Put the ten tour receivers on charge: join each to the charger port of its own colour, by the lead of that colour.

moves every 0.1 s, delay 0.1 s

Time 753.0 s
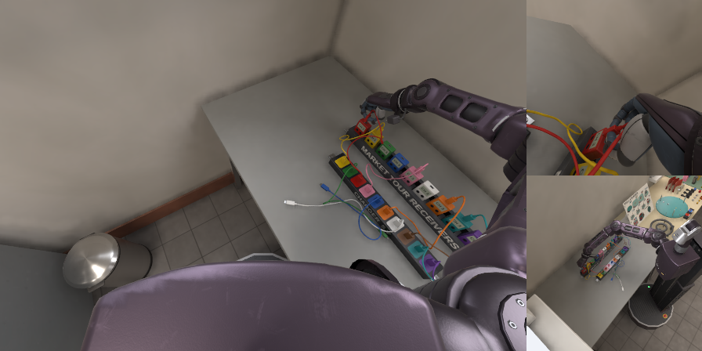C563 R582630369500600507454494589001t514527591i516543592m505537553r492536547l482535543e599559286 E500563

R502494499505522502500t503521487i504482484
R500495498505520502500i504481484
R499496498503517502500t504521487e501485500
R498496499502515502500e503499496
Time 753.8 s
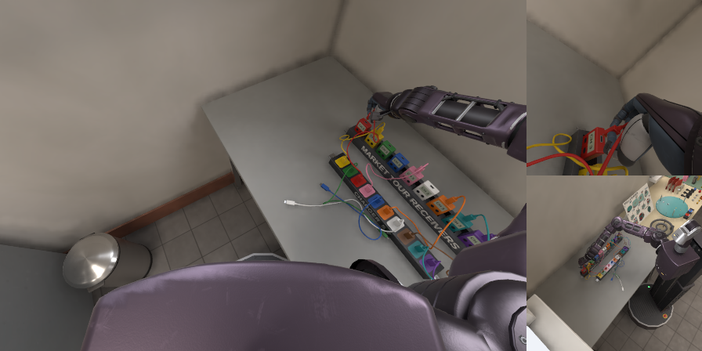C563 R583626369503599514508486599000t514528591i516543593m505537553r492536547l482535543e601556284 E500563

R502496500500533500500e493508508
R501498500499533501500e489505514
R501501500498533502500
R502502500497533503500
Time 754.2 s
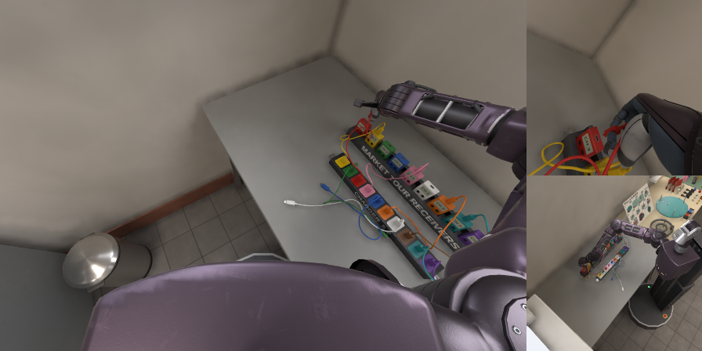C563 R584625369507599512545486588000t514528591i516543593m505537553r492536547l482535543e599558286 E500563

R502502499497533503500
R501503499497533503500
R501504499497531504500e479501520
R500502500498521503500
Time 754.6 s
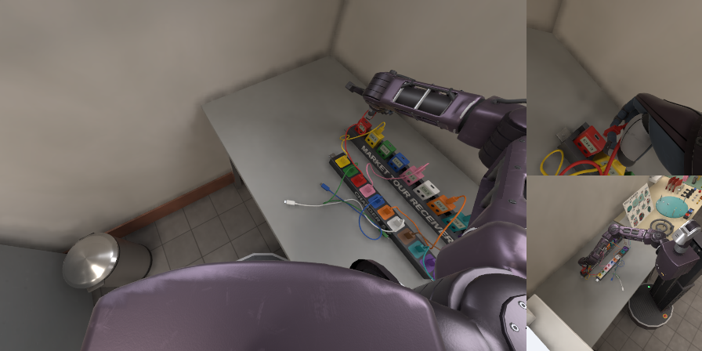C563 R585627369506600505580492560000t514528591i516543593m505537553r492536547l482535543e592560294 E500563

R500500500499509501500
hold
R500499498
hold
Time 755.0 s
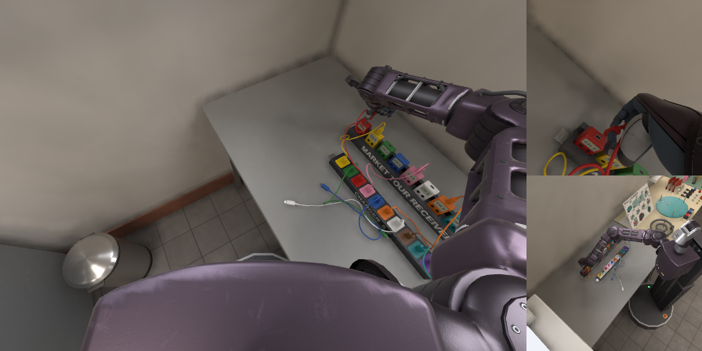C563 R586627369504600502587495548000t514528591i516543593m505537553r492536547l482535543e588560297 E500563

R498500500502501500500
R497504501505502500500
R497507500506502500500
R498507500
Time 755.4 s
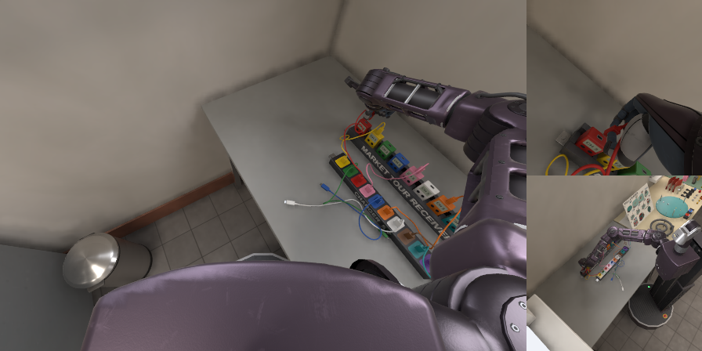C563 R585629369504600507588493547000t514528591i516543593m505537553r492536547l482535543e588561297 E500563

R499505499501501500500
R499503499
R499502499
R499501499
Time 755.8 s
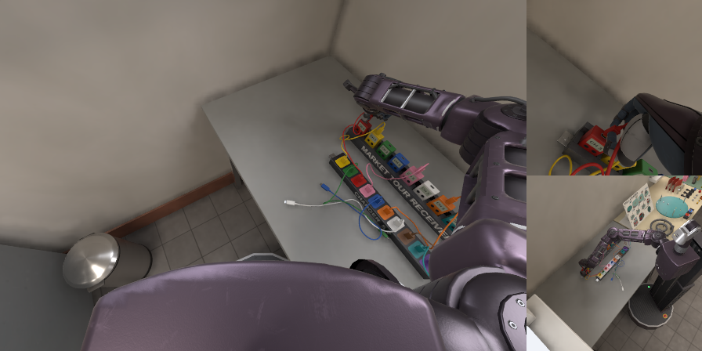C563 R585631369504600508589492546000t514528591i516543593m505537553r492536547l482535543e588562297 E500563

R499501499500499500500
R500500498500497500500
hold
R500500500500501500500
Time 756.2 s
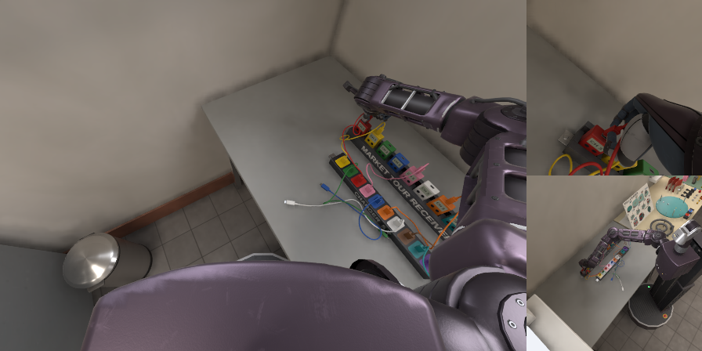C563 R585631369504600508588493548000t514528591i516543593m505537553r492536547l482535543e588563297 E500563

R499500501500504500500
R497500501500505500500
R496500500
R497500499500499500500
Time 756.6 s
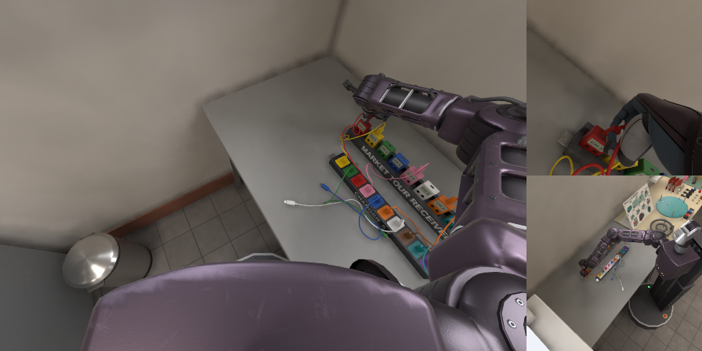C563 R585631370504600508590493544000t514528591i516543593m505537553r492536547l482535543e587563298 E500563

R499500497500496500500
R501500497500495500500
hold
R500501500501501500500
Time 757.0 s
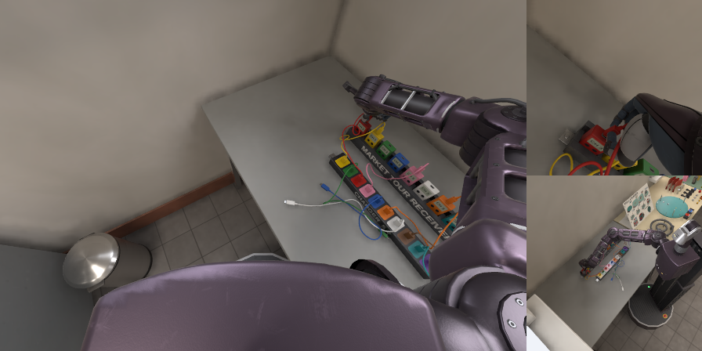C563 R585631369504600508588493548000t514528591i516543593m505537553r492536547l482535543e588563297 E500563

R499502500
R499502500500502500500
R499503500
hold
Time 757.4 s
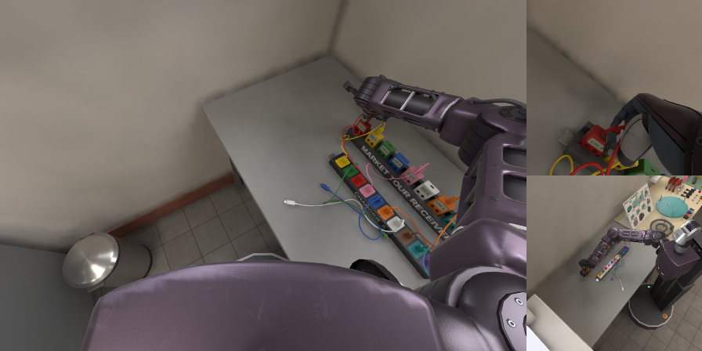C563 R585632370504600508589493546000t514528591i516543593m505537553r492536547l482535543e588563297 E500563

R498503499
hold
hold
hold
R499502499
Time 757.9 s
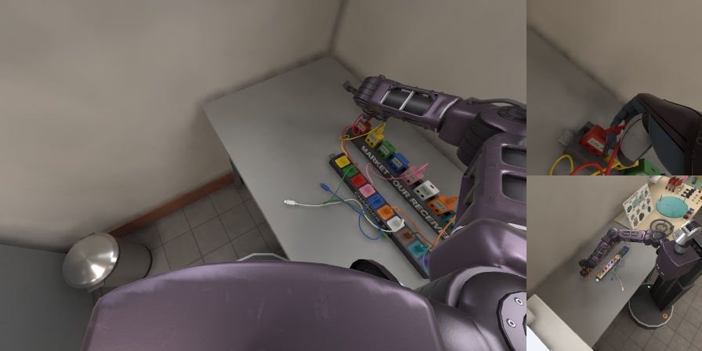C563 R585632370504600508589493546000t514528591i516543593m505537553r492536547l482535543e588563298 E500563

R499500499
R499499500
hold
R498499500500498499500
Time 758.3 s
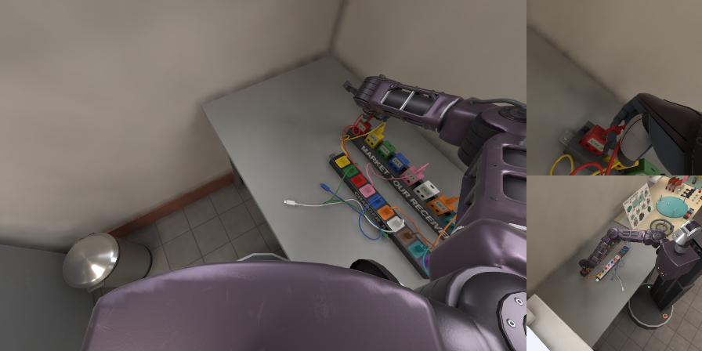C563 R585632370504600508589493546000t514528591i516543593m505537553r492536547l482535543e588563297 E500563

R497499500500497499500
R497500500500499500500
R498500500500502500500
R499501499500504500500
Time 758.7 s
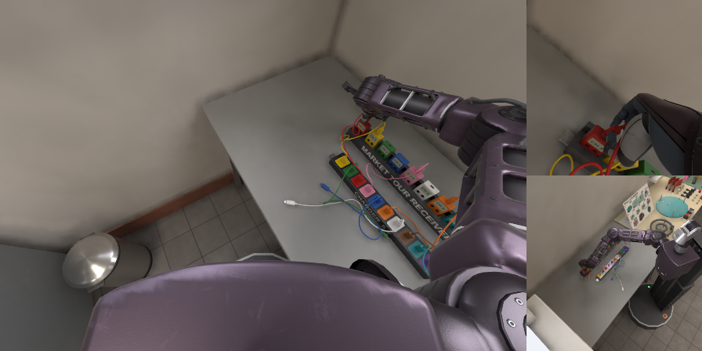C563 R585632370504600508588492548000t514528591i516543593m505537553r492536547l482535543e588563297 E500563

R500501498500504500500
R500501499500502500500
R500501500500499500500
R499502500500498500500
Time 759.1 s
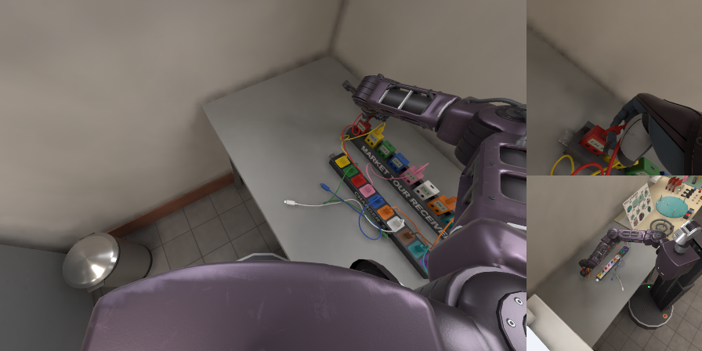C563 R585632370505600508589492544000t514528591i516543593m505537553r492536547l482535543e587563298 E500563

hold
R499503499
R499503499
R499504499
